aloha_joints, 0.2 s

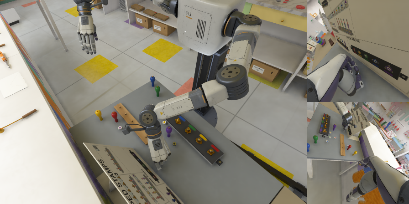R joints -39 117 42 97 129 -55 -32, 540 -319 1112, 0 0 -100, 65 76 0, 96, tips 15 -12 123, 21 106 124, 4 106 125, -13 107 122, -28 104 102. L joints 88 25 -113 65 62 -80 113, 690 265 867, 0 0 -100, -44 -90 0, 4, tips 18 -33 106, 18 -59 108, 7 -45 65, -10 -42 58, -22 -41 52. Torso joints 695. Base. Camera 885 500 1638, -42 -48 -77, -71 70 -5
[1.544, 0.430, -1.970, 1.139, 1.089, -1.400, 1.978, 0.04, 0.018, -0.033, 0.106, 0.018, -0.059, 0.108, 0.007, -0.045, 0.065, -0.010, -0.042, 0.058, -0.022, -0.041, 0.052, -0.673, 2.038, 0.728, 1.697, 2.252, -0.956, -0.558, 1.00, 0.015, -0.012, 0.123, 0.021, 0.106, 0.124, 0.004, 0.106, 0.125, -0.013, 0.107, 0.122, -0.028, 0.104, 0.102, 0.695, 0.000, 0.000, 0.000]

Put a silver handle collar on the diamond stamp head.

[1.602, 0.460, -1.959, 1.207, 1.110, -1.451, 1.974, 0.00, 0.018, -0.036, 0.105, 0.019, -0.054, 0.106, 0.007, -0.045, 0.065, -0.010, -0.042, 0.057, -0.022, -0.041, 0.052, -0.672, 2.036, 0.727, 1.700, 2.250, -0.954, -0.557, 1.00, 0.015, -0.012, 0.123, 0.021, 0.106, 0.124, 0.004, 0.106, 0.125, -0.013, 0.107, 0.122, -0.028, 0.104, 0.102, 0.696, 0.000, 0.000, 0.000]
